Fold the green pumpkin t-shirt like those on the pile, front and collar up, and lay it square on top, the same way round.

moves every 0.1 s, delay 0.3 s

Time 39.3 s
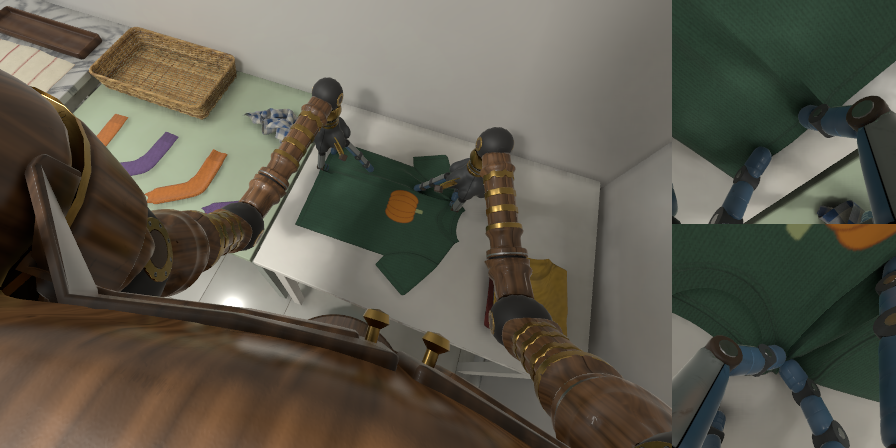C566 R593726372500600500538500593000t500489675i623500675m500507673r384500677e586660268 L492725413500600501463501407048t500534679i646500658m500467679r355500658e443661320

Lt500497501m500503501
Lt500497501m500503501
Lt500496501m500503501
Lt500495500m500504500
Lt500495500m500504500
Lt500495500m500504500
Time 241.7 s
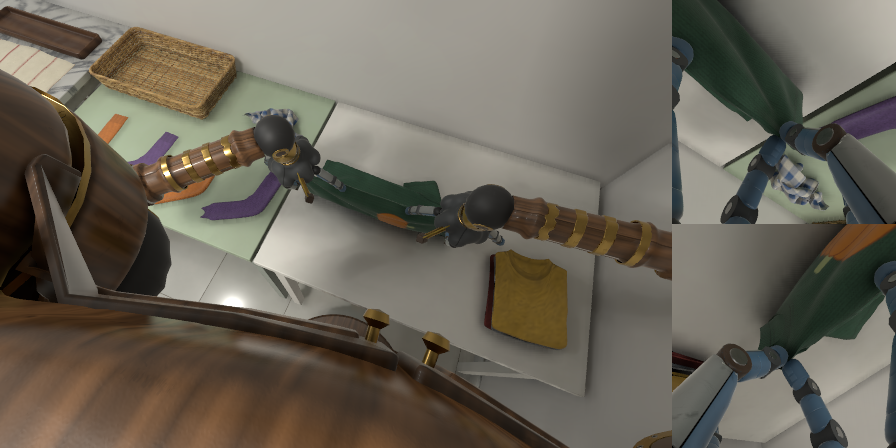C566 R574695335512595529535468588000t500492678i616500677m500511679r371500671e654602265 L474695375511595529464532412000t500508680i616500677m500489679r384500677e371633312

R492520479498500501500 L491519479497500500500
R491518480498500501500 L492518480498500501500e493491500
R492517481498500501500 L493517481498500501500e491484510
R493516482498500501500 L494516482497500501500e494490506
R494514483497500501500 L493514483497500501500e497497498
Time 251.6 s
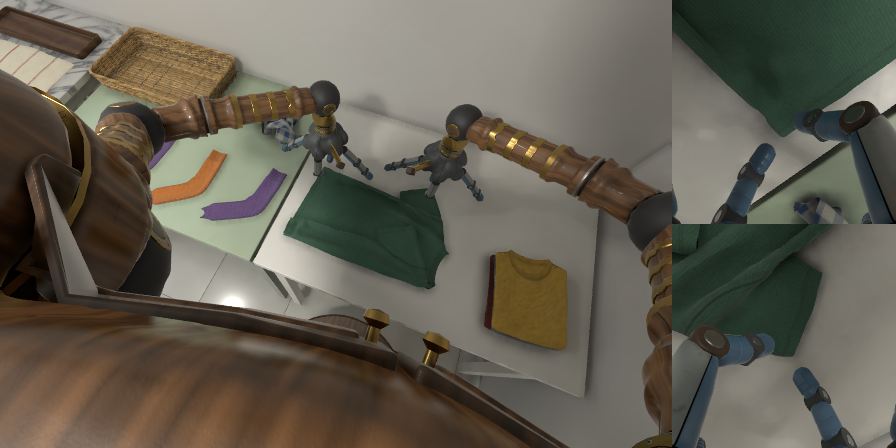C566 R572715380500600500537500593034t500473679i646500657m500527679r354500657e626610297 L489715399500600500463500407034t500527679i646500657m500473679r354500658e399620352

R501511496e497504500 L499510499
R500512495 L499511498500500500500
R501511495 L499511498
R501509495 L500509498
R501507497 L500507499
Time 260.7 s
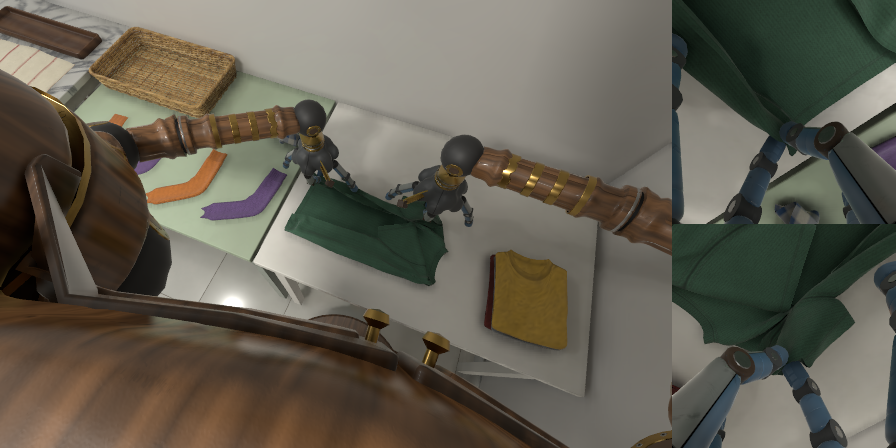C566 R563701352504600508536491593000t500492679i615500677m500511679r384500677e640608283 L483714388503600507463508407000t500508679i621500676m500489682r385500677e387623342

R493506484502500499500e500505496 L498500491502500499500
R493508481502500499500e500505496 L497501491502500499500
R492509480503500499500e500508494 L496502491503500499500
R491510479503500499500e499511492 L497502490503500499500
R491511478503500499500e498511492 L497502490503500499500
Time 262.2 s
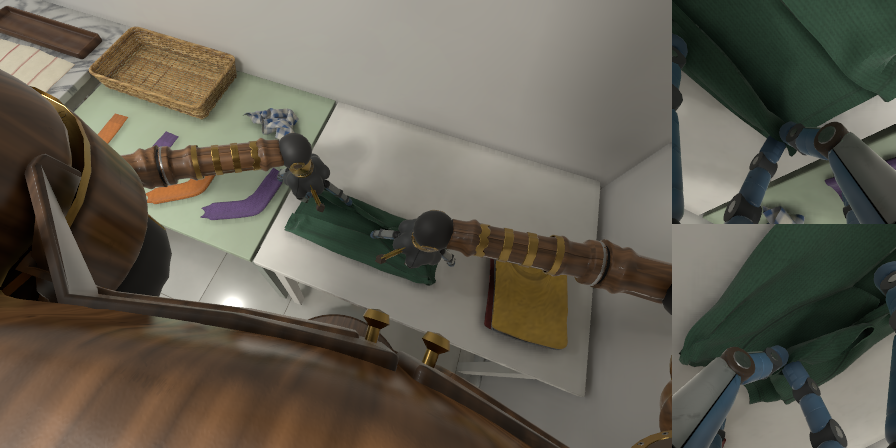C566 R552717327508597522536477590000t500492679i615500677m500512679r384500677e639621273 L479719378509597521464523410000t500508679i621500676m500489682r385500677e377627329

hold
hold
hold
R500501498 L499501498
R500503497501500499500 L499502496501500500500
R500505496 L499503495
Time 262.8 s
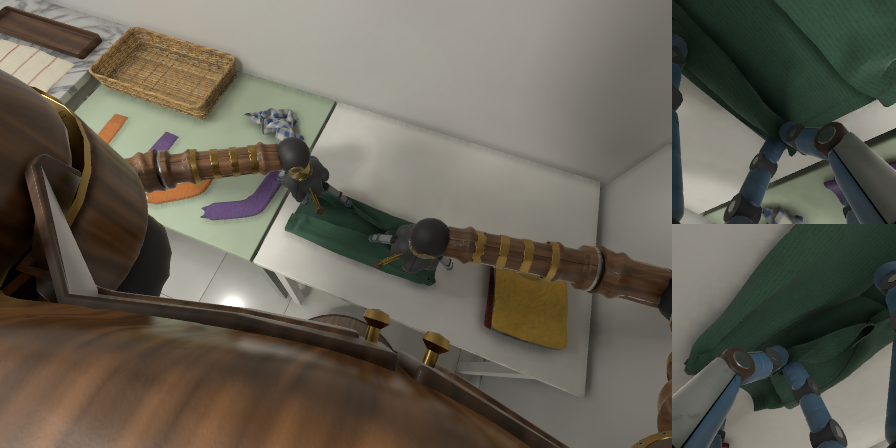C566 R551718325508597522536476590000t500492679i615500677m500512679r384500677e638622272 L479720378509597522464524410000t500508679i621500676m500489682r385500677e377627328

R499505495 L499504496501500500500
R499504495501500499500 L499504496501500500500
R500503496 L499503496
R500502498
hold
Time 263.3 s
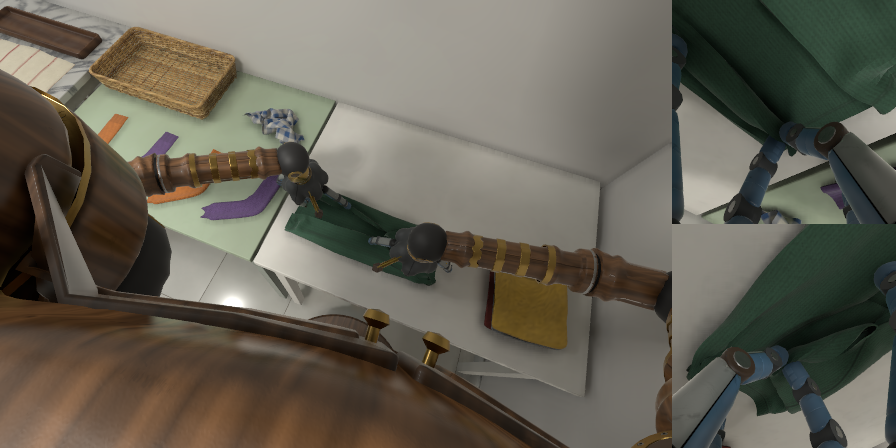C566 R551721324510597523536475590000t500492679i615500677m500512679r384500677e638624272 L478722377510597524464525410000t500508679i621500676m500489682r385500677e376628326

hold
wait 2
Rt500522484i503500499m500468476r497500498 Lt500478485i502500498m500536473r497500499
Rt500509492i514500493m500483488r485500492 Lt500491492i512500493m500520485r485500492
Rt500493498i519500489m500501497r476500485 Lt500506498i516500490m500499494r478500487
Rt500489500i521500487m500508500r479500486 Lt500512501i516500489m500492498r477500485
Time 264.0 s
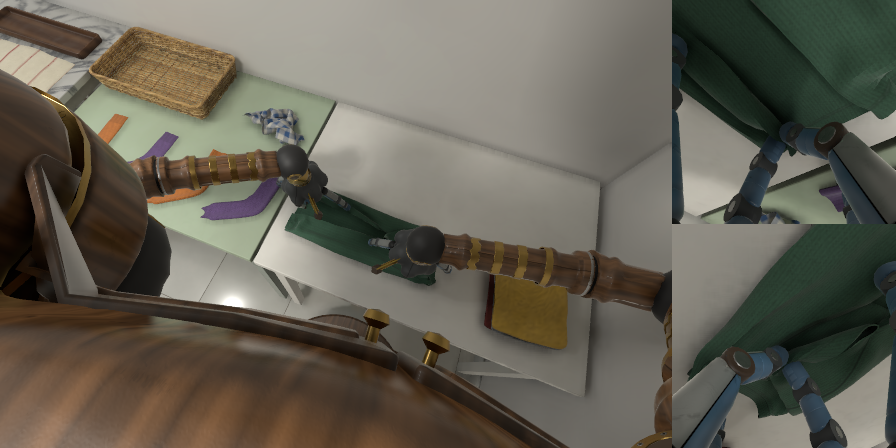C566 R551721324510597524535474590000t500492679i615500677m500512679r384500677e637624272 L478723376510597524464526410000t500508679i621500676m500489682r385500677e376628326

Rt500488501i518500487m500510501r485500489 Lt500513502i512500491m500491499r482500487
Rt500493501i512500491r491500493 Li511500491
Rt500498500m500503501 Lt500502500m500497501
Rt500501500r497500498 Lt500499500i503500497
Rm500499500r499500500
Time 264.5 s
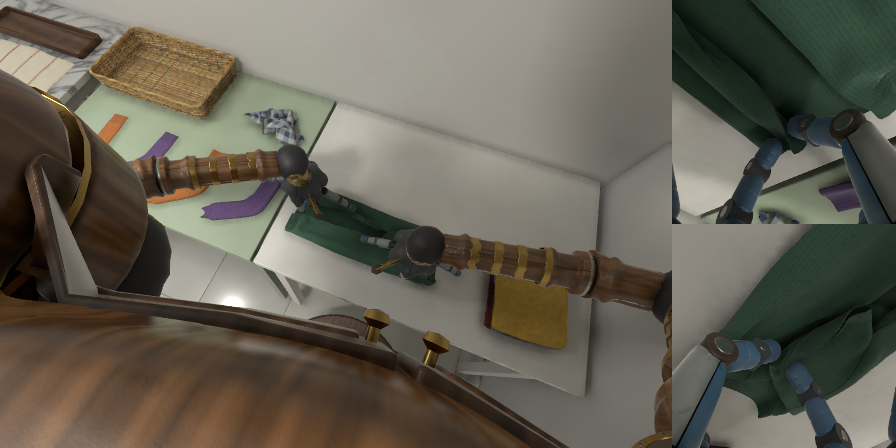C566 R551721324510597524535474590018t500480679i642500661m500518678r358500661e637624272 L478723376510597524464526410018t500520679i641500662m500482678r356500659e376628326

Ri499500500r502500502 Li501500499
Li503500497
hold
Ri503500497
R500499498499501501500 L500499498
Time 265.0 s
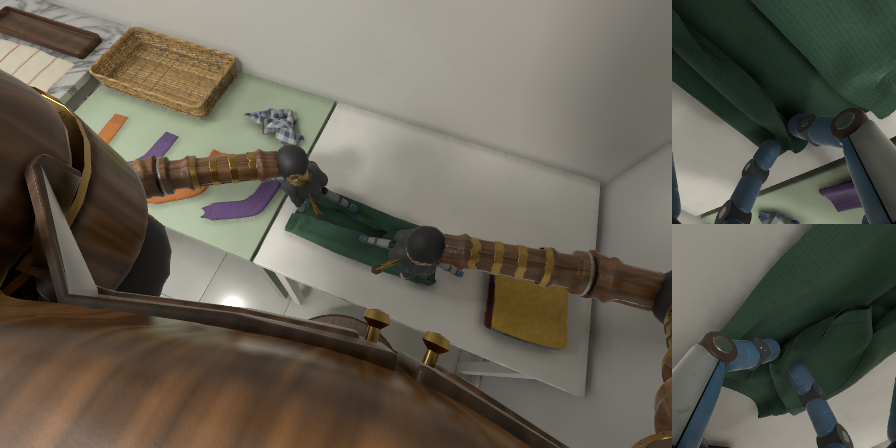C566 R551721324510597524535474590019t500480679i643500660m500519679r355500658e637624272 L478723376510597524464526410020t500520679i643500660m500480679r354500657e376628326

R499499497498501501500i505500496 L500499497498500501500
R499499496496500502500 L499499496496499502500
R499499495495500503500t500501500 L499500495494499503500
R499499494494500503500 L499500493493500503500
R497499493493500503500m500499500 L498499493492500503500
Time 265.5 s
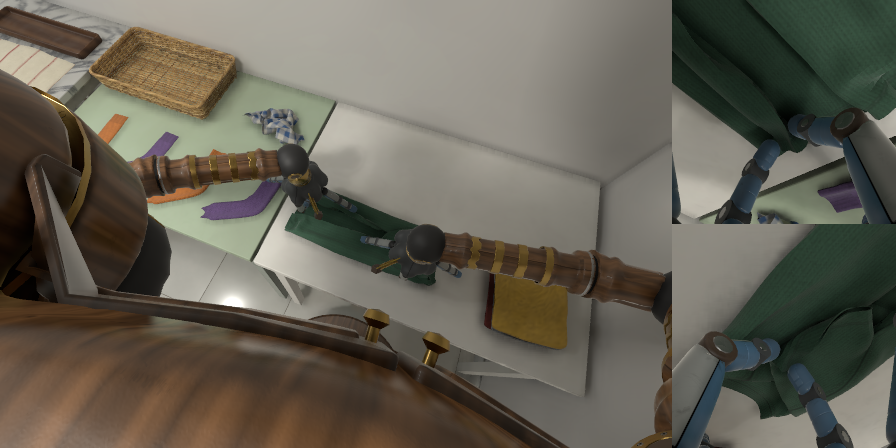C566 R551721323510597522536476590019t500480679i639500664m500519679r358500661e637625272 L478723376509597523464524410020t500520679i643500660m500480679r354500657e376628326

R497499492492500503500t500499500i503500497m500501500r495500496 L497499492492500503500
R497499491491500504500e501496504 L497499491492500503500
R497499492493500503500m500501500r497500497 L498498492493500503500e506496511
Ri504500497
hold
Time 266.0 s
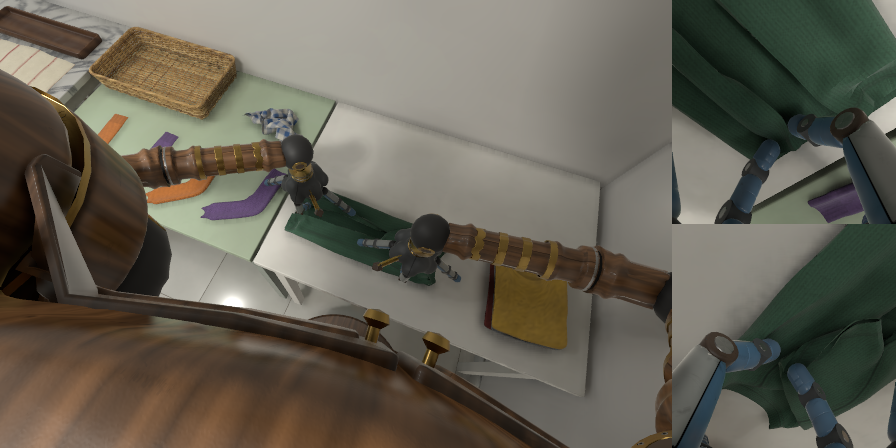C566 R549721319504600508537491592019t500481679i644500660m500519679r356500659e638624272 L476723371503600508463509407020t500520679i643500660m500480679r354500657e379627330

Ri502500498
hold
R501495498500501500500 L500497498
R501489498499502501500 L500494497499501500500
R502487497498502501500 L499492495498501501500
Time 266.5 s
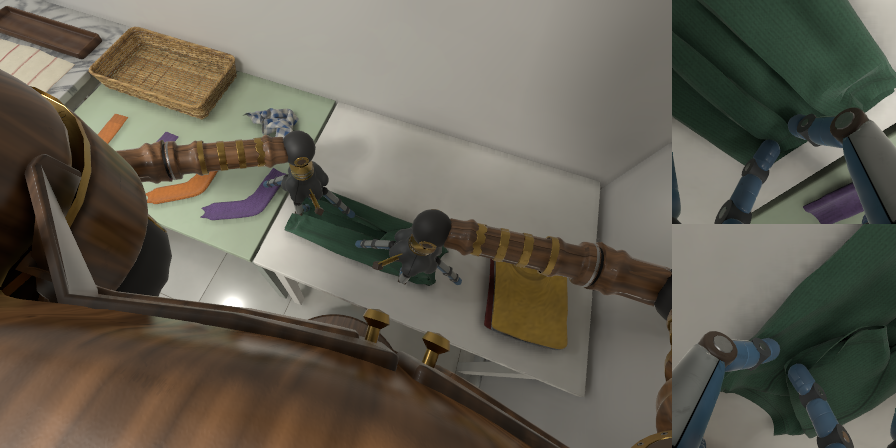C566 R548721318502600504538496593020t500480679i646500657m500520679r354500658e638623273 L476723370501600504463504407020t500520679i643500660m500480679r354500657e380626333

R504489497498502501500 L498491494498501501500
R505492497498503501500 L497491492499502500500
R506495497498504501500m500499500 L496490491499503500500t500501500m500499500
R510497496499504500500 L495489489500504500500t500502500m500498500
R516498495500504500500i498500502r502500502 L493488487501505500500t500502500
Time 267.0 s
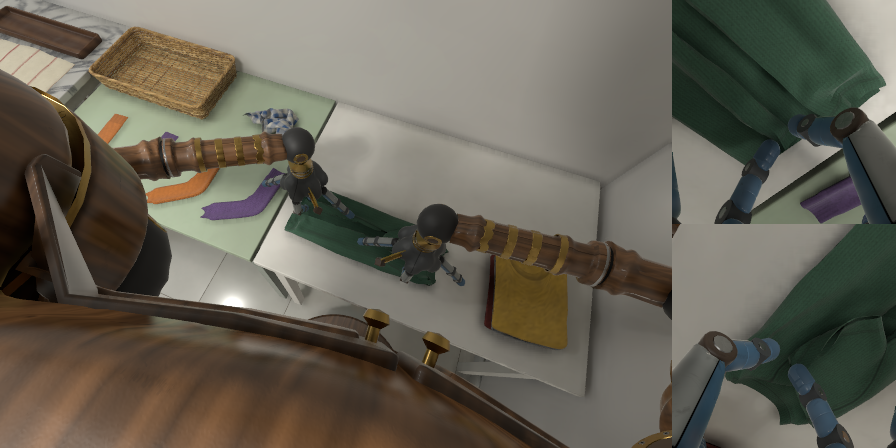C566 R549716317500600501541499591020t500480679i646500657m500520679r354500658e639622271 L475719368501600501462501408020t500520679i643500660m500480679r354500657e379625333

R519499495500505500500t500503500i499500500m500497500r499500500 L492488485501505500500
R520499495500505500500t500501500i499500501m500499500r501500501e511493487 L492489484501505500500
R518500496500505500500i501500499r500500499e510493489 L492491484501505500500
R515500497500504500500t500501500m500499500 L492495484501505500500
R512502498500503500500t500501500i498500501r499500499 L492498486501505500500
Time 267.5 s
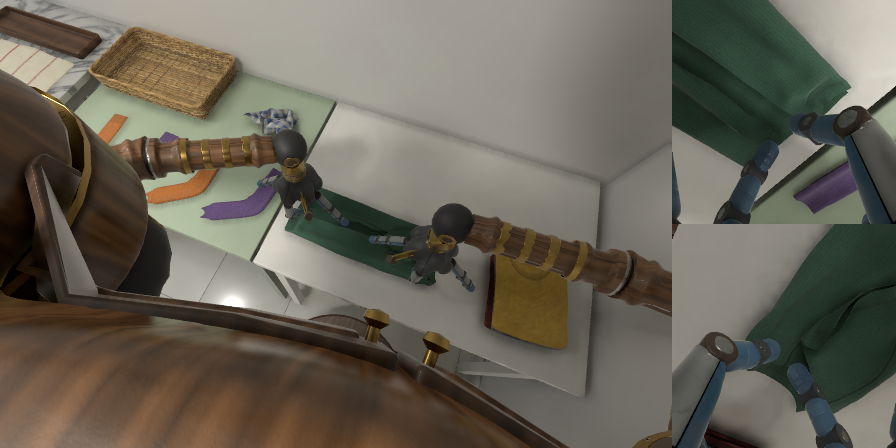C566 R556715315500600500549500587017t500482679i644500659m500518679r354500657e644620265 L471713362501600502454503411023t500522679i643500660m500478679r354500657e374621331

R510505498500502500500t500502500i501500500r496500496 L492500486501505500500
R508508498t500501500i500500501m500499500r496500496 L493500486500505500500
R508510498500501500500i502500499r495500495 L493500487500505500500
R507512499500502500500r497500497 L493501488501505500500
R504513499r497500497 L492502487501506500500
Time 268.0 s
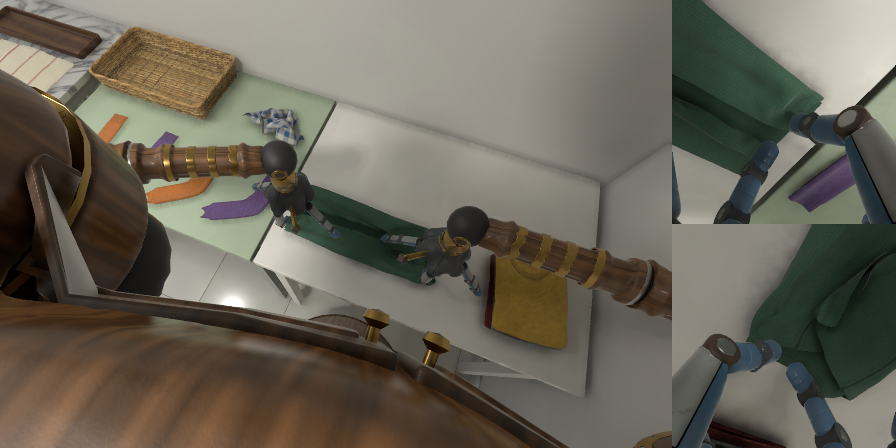C566 R564716314500600500554500584014t500483679i645500658m500517679r359500662e648618260 L467712354502600504446505416024t500522679i643500660m500478679r354500657e368617327

R502509499r497500497 L495501491
R501503499r493500494
R501500499
Rr492500493 L500499499
Rr497500497
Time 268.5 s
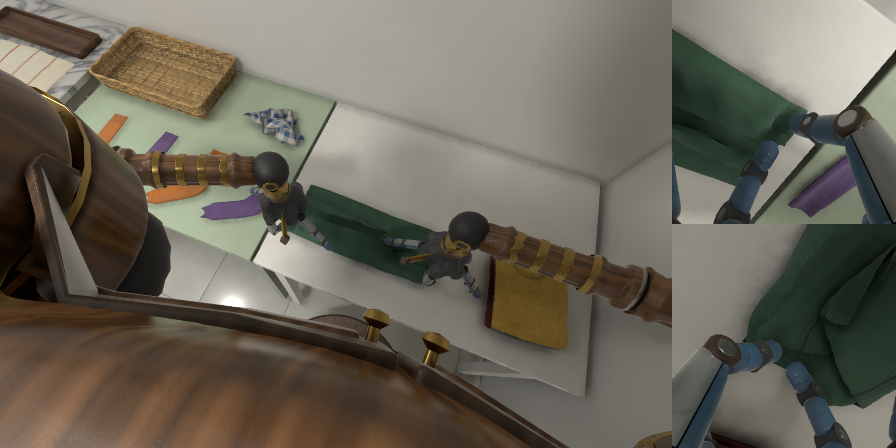C566 R566722314500600500555500583014t500483679i646500658m500517679r361500664e647620257 L464713349502600505439506421024t500522679i643500660m500478679r354500657e364614325

hold
R500500499
R500501499
hold
R500501499
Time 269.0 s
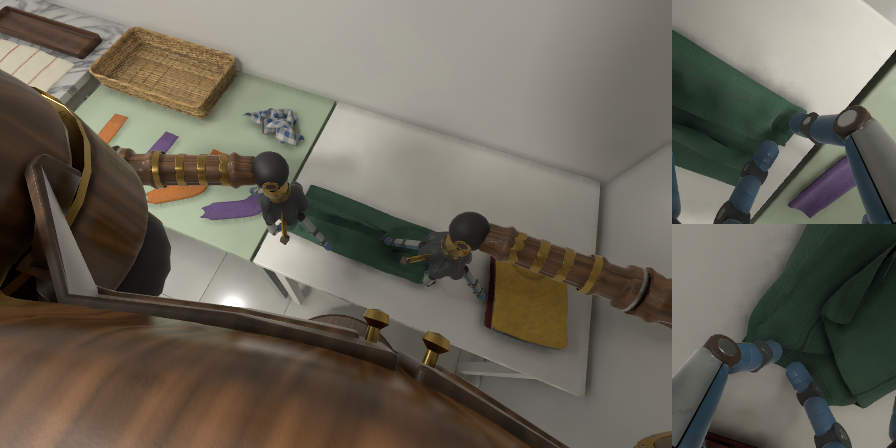C566 R566722314500600500555500583014t500483679i646500658m500517679r354500658e647620257 L464713349502600505439505421024t500522679i643500660m500478679r354500657e364614325

Rt500499500m500502500
R499500498t500498500m500503500
R499500497m500501500
R498501497t500496500m500504500
R498501496t500498500m500501500
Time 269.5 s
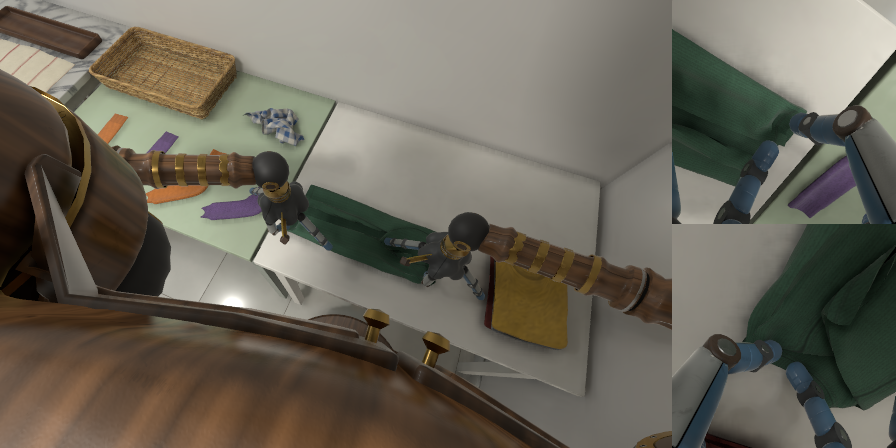C566 R566723314500600500555500583014t500483679i646500658m500517679r354500657e647620257 L464713349502600505439505421024t500522679i643500660m500478679r354500657e364614325

R498501496t500495500m500506500
R499501496t500499500m500502500
R498501496t500494500m500507500
R498501496t500498500m500502500
R498501496t500493500m500507500
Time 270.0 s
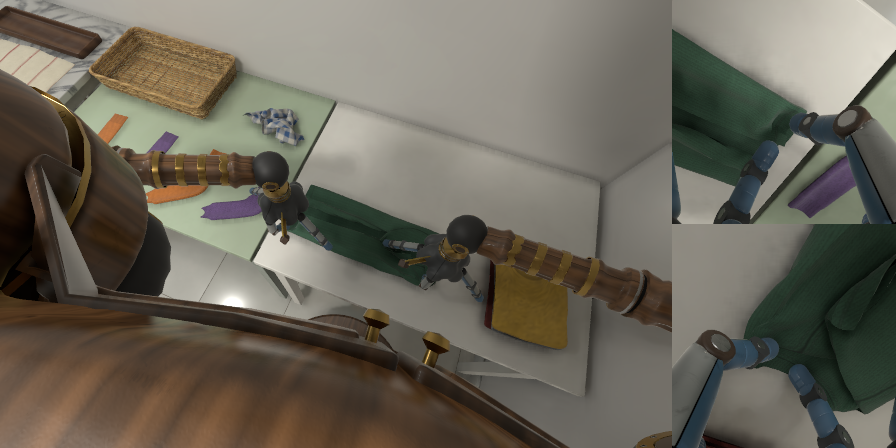C566 R565723313500600500555500583022t500479678i646500658m500521679r354500657e647621257 L464713349502600505439505421024t500522679i643500660m500478679r354500657e364614325

R499501496t500498500m500502500
R499501496t500492501m500507501
R499501497t500495501m500502500
R498501497t500489501m500507500
R498501496t500494501m500501500
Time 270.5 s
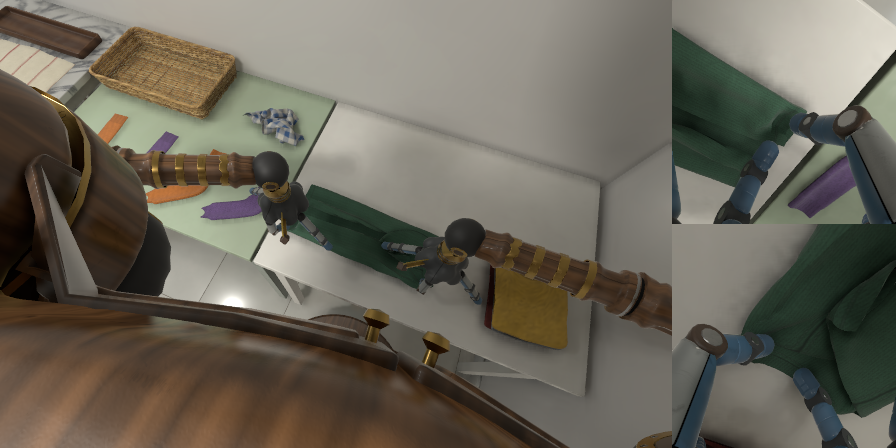C566 R564724311500600500555500583035t500473678i646500658m500528678r354500657e647622256 L464713349502600505439505421024t500522679i643500660m500478679r354500657e364614325

R499501496t500489501m500506500
R499501496t500493501m500503500
R499501496t500487501m500508500
R499501496t500492501m500504500
R499501496t500488501m500508500
